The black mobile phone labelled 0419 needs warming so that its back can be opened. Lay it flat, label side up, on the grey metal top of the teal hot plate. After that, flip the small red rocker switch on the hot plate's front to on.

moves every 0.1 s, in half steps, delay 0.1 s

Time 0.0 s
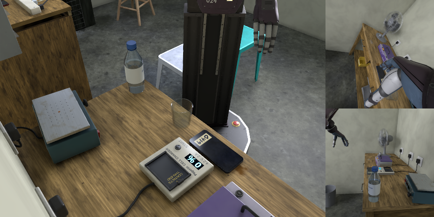C543 R572603433500600500490500400081t513490603i518589604m503590605r489590602l476588586e516523458

hold
R492510488500506500500e493516486
R478524468500516500500e481542465
R463542448500528500500e476558453
R452554434500536500500
R445560426500540500500
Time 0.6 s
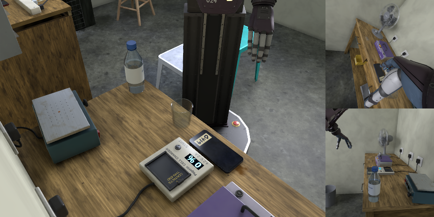C543 R567608426500600500478500402081t513490603i518589604m503590605r489590602l476588586e514529453

R446560424500542500500
R445560426498542502500
R445560426498542502500
R445562426498540502500
R446562424500540500500
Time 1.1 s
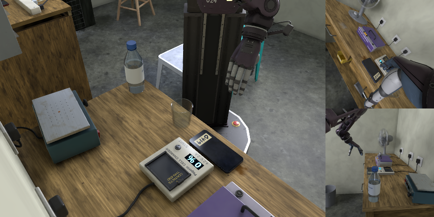C543 R554623408500600500447500415081t513490603i518589604m503590605r489590602l476588586e512542446

R447564426500536500500
R449566429498532500500
R454568434498526502500e494586480
R456570441498520502500e491590484
R464566451500514500500e496580489
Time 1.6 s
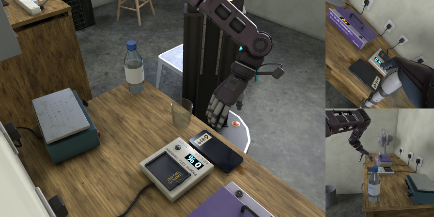C543 R542638390500600500426500433081t513490603i518589604m503590605r489590602l476588586e511558440

R472556463e501558494
R485538478e503540497
R494522488
R499508496
hold
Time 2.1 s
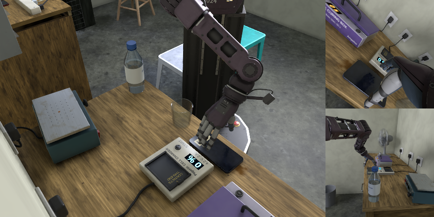C543 R537649383500600501423500436081t513490603i518589604m503590605r489590602l476588586e511572439

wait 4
R503496503
hold
hold
hold
R500530502
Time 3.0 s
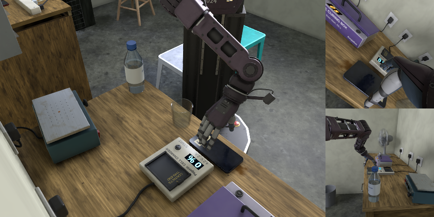C543 R537649383500600500423500436081t513490603i518589604m503590605r489590602l476588586e511572439

R499558504e502554500
R499568504e500568502
R500548502498502500500e497554503
R500524502e500528502
Re500510500
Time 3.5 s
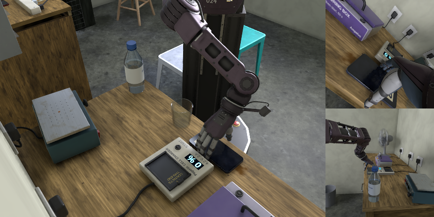C543 R537660383500600500423500436081t513490603i518589604m503590605r489590602l476588586e511582439

hold
hold
Rt500505501i500495501m500495500r500495500l500497502
hold
Rt500504501i500495501m500494500r500495500l500497502
Rt500506500i500501500m500494500r500495500l500496502
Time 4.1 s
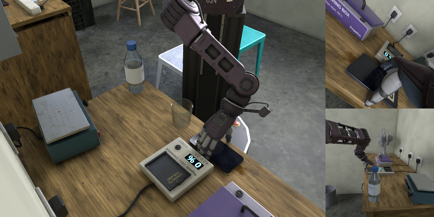C543 R537660383500600500423500436080t513494604i518585605m504588605r490585602l476585587e511583439

Rt500506500m500494501r500495500
Ri500501500m500494501r500495500l500497502
Rt500505500m500494501r500501500
Rt500501500l501497501
Rl501495502
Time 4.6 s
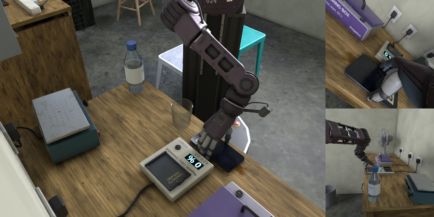C543 R537660383500600500423500436073t513500604i518586605m504583605r489581602l476581589e511583439

R502502502t500502500i500499500m500499500r500499500l500499500
Rt500513500i500494501m500497500l499502499
Rt501523499i500489502m500494500r500497500
Rt501528497i499486502m500491500r500496501
Rm500490500r500495501
R502488502t501527497i500485502m500487500l500502499
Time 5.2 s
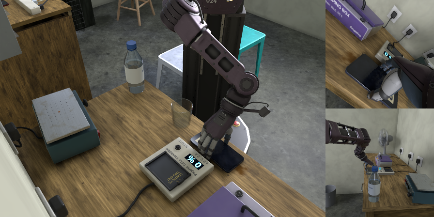C543 R537660383500600500423500436066t513504604i517583606m504583605r489583602l477576591e511583439

R501462504
R490428506500502500500m500488500
R475400509500504500500
R459388511e455398506
R444384512500504500500e449390515
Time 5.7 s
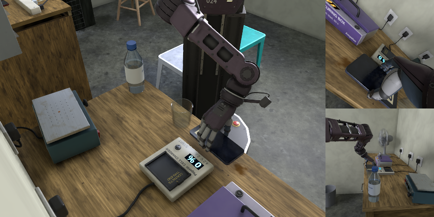C543 R535649384500600500422500437066t514504605i518582606m503582605r489582602l478575592e507575439

R429392515t499528496e448390523
R414408519502504500500e431412532
R397434522502504500500e420436537
R384460523500506500500
R377482525500506502500
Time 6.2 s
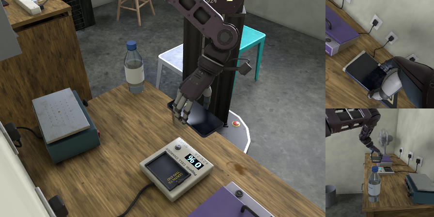C543 R514626388500600500420500440066t513504605i518582606m503582605r489582602l478575591e487551446

R373492524500506502500
R375498527502506500500
R375502527500506500500
R375502525500506502500
R373502524500506502500
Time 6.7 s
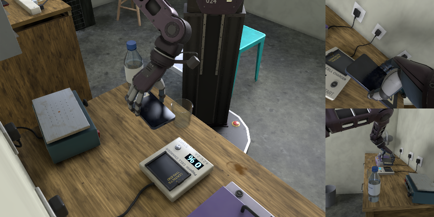C543 R484625393500600500417500444066t513504605i518582606m503582605r489582602l478576591e466550458

R375502525e425524559
R375500525500506500500e424536565
R375500527500506500500e430542566
R373502526500506502500e441542562
R375502525500506502500e452538557
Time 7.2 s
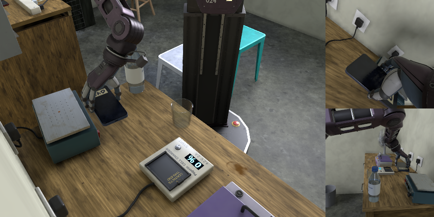C543 R456626397501600500415501447066t513504605i518582606m503582605r489582602l477576591e452556469

R375502525500506502500e459540552
R388500524e469530544
R412498519500504500500e479528530
R442498513
R470498507
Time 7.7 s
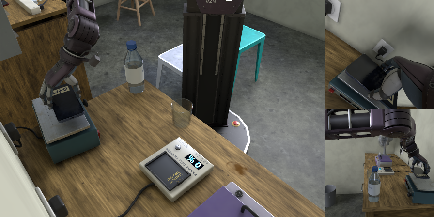C543 R428627402500600500413500450066t513504605i518582606m503582605r489582602l477577591e443564480

R489498504
R500496502
hold
hold
R500524502500498502500
R498548502500496502500
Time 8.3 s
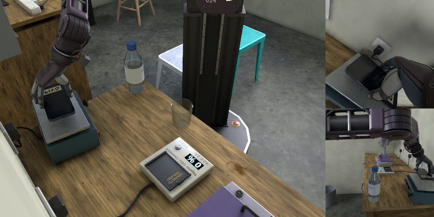C543 R424627403500600500413500451066t513504604i518582606m503582605r489582602l477577591e442566481

R498556502500496500500
R500540500
R502520500
hold
hold
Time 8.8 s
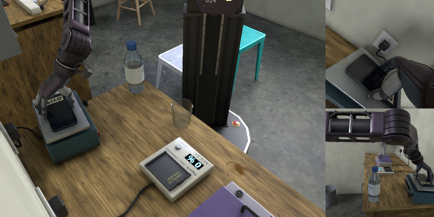C543 R423637403500600500414500449066t513503604i518582606m503582605r489582602l477577591e443569479

Rt499521498i499490501m501492500r501497500l500501500
Rt500507500i500497500m500497500r500499500
Rt500499500i500501500m500501500r500501500
Rt500497500i500502500m500503500r500503500l500503499
Rt500496500i500504499m500506500r500505500l500504498
Rt500485497i500505499m500509500r500506500l500508496
Rt500488498m500509500r500505500
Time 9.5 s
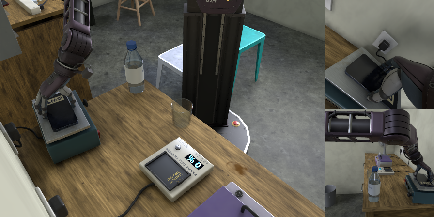C543 R423637403500600500414500449074t513499604i517585605m503584605r489586602l477580590e443570479

Rt500492499m500508500l499508496
Rt500499500
hold
hold
Rm500501500
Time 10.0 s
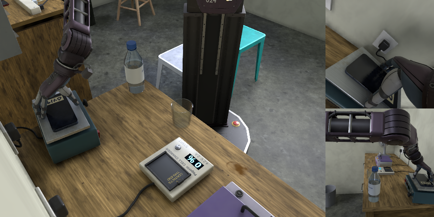C543 R423637403500600500414500449081t513489603i518589604m503593605r489590602l477588586e443570479

Rm500499500
hold
hold
Rm500498500
hold
Rm500497501
hold
Rm500497501
Rm500496501
hold
hold
Rm500496501
Rm500495501
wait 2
Rm500495500
hold
Rm500495500
hold
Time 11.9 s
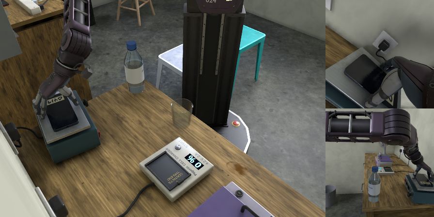C543 R423637403500600500414500449081t513489603i518589604m503589605r489590602l477588586e443570479

hold
hold
Rm501498501
hold
hold
Rm500499501
Rm500499501
hold
hold
hold
Rm501500500
hold
hold
Rm500501500
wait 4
Rm500501500
R502498500
R504476501
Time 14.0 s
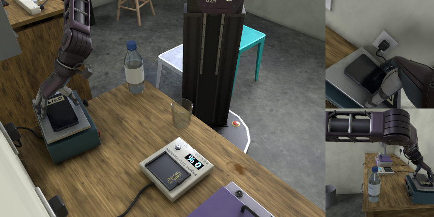C543 R423637403500600500414500449081t513489603i518589604m504589605r489590602l477588586e443570479

R512452503
R542446505498500502500
R576464509497500503500
R600486511497500505500
R608498510497502505500
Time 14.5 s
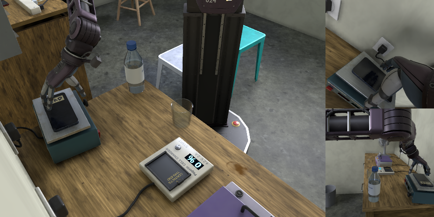C543 R434629404498600498414498449081t513489603i518589604m504590605r489590602l477588586e442566481

R612506511499502506500
R612506511499502504500
R612506511497500503500e528478457
R606506512497500503500e538464449
R590504510499502504500e543462448
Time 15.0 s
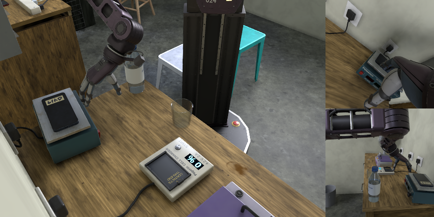C543 R460630407494600496414493450081t513489603i518589604m504590605r489590602l477588586e447562473

R568504509499502504500e538468457
R538502505e524480475
R516500504
hold
hold
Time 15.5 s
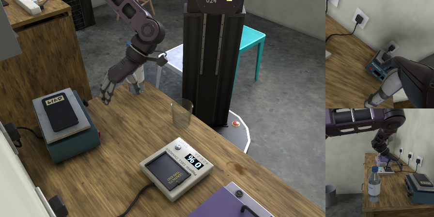C543 R469631408492600495413491451081t513489603i518589604m504590605r489590602l477588586e453558467

Rt500501501
Rt507505502i500503499m500501500
Rt532524501i502513494m500509498r500504499
Rt549550489i503521488m500519495r499510496l497503498
Rt543571471i504525482m500528489r497523488l494507495
